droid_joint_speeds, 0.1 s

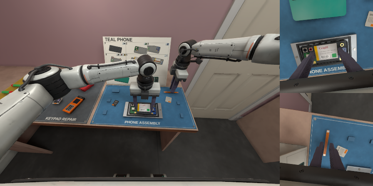R joints 104 27 -121 70 -69 72 -51, 571 -209 39, 0 0 -100, -100 5 0, 19. L joints 81 8 -86 86 81 -92 75, 440 -22 32, 0 0 -100, -5 -100 0, 77. Torso joints 347. Base. Head 0 48. Camera 149 0 471, 67 0 -74, 0 -100 0

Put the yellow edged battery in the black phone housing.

[0.00, 0.00, 0.00, 0.00, 0.00, 0.00, 0.00, 0.85, 0.03, 0.00, 0.02, 0.01, 0.03, -0.03, 0.01, 0.33, 0.000, 0.000, 0.000, 0.00, 0.00, 0.00]
